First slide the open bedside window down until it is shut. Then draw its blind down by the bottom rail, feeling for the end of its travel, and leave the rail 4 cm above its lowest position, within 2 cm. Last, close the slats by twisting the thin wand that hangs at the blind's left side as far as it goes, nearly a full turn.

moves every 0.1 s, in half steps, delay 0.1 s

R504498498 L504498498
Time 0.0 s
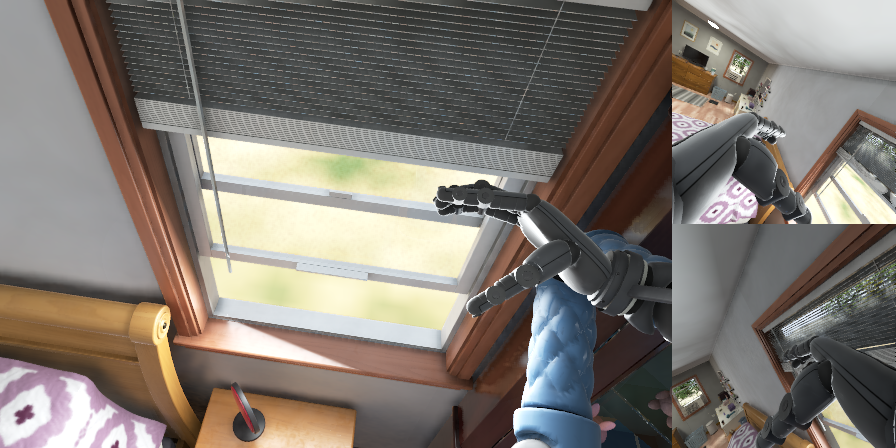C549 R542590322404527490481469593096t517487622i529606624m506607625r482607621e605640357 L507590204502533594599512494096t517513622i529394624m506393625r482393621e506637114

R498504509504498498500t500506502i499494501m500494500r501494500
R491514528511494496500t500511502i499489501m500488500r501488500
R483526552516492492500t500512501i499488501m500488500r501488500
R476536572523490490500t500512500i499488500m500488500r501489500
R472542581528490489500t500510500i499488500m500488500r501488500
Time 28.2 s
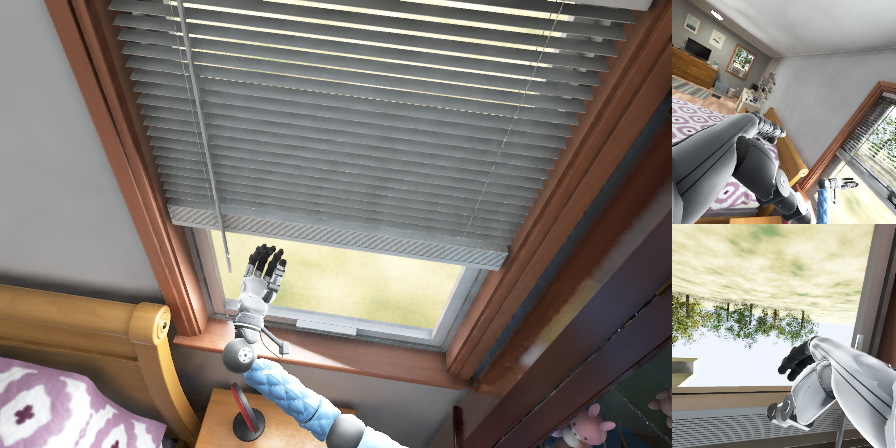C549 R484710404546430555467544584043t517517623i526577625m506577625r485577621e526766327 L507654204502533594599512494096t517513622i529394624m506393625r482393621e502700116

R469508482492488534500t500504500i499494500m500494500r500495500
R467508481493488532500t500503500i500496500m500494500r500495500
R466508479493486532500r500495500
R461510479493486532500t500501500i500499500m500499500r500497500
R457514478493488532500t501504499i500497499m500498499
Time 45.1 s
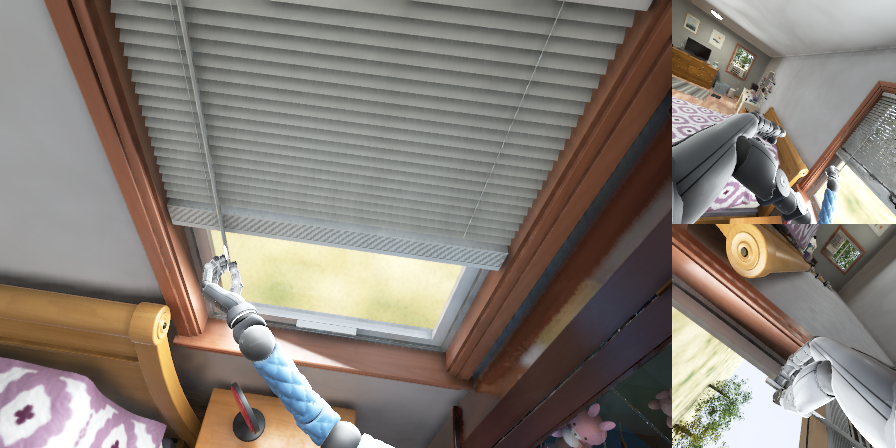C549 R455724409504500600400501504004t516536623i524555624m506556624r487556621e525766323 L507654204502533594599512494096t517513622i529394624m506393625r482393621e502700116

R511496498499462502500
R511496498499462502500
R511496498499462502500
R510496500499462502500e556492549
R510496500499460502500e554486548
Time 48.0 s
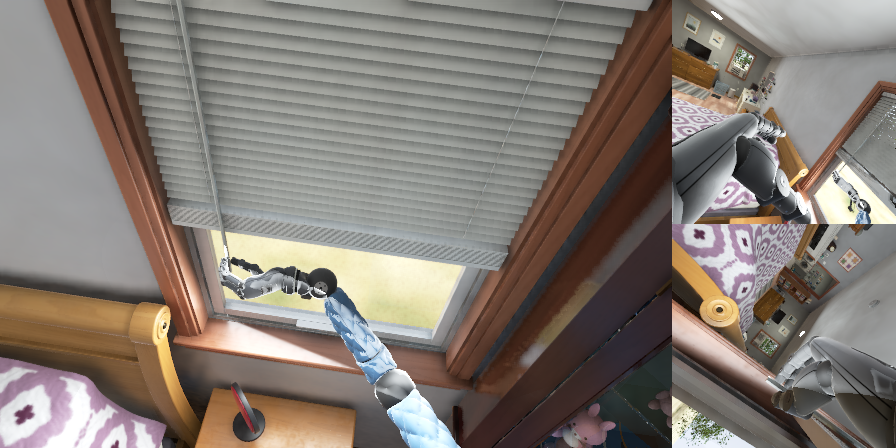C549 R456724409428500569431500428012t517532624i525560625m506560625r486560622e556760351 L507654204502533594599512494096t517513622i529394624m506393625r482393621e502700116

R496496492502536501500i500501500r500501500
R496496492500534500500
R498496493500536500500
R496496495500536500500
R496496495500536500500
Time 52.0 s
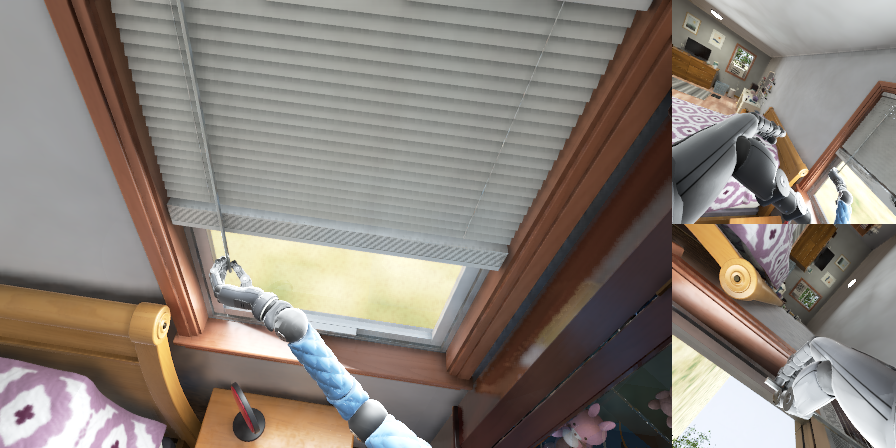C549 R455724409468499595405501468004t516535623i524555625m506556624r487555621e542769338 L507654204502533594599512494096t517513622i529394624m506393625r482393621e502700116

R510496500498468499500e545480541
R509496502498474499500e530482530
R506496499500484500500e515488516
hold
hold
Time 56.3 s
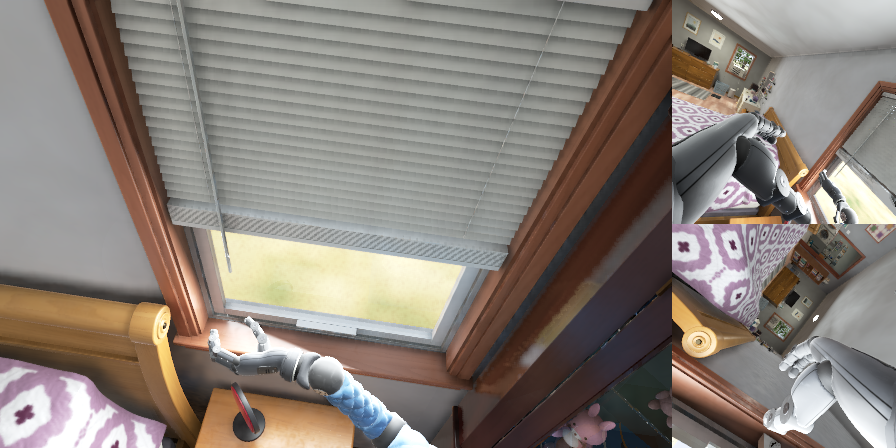C549 R464724367442500582418500442060t517508624i527585624m506585625r484585621e554782334 L507654204502533594599512494096t517513622i529394624m506393625r482393621e502700116

done
